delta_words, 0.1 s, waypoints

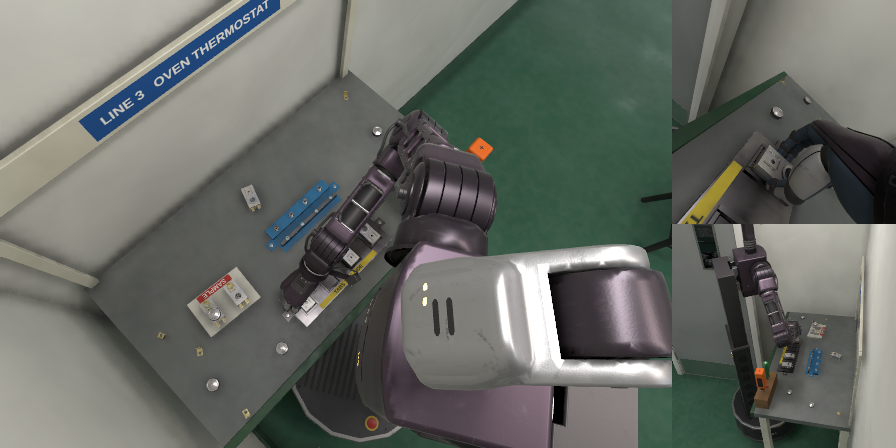R -15 972 143, 2 100 0, -69 1 -73, 25, tips 13 20 104, 20 57 105, 5 57 105, -9 36 47, -18 35 43. Base. Camera 1824, 6 95 32, 100 -6 0

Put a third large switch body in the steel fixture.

R away 1 tipaway 0 close 14t499500500i501500500m501500500r501499500l500500500 B500499500
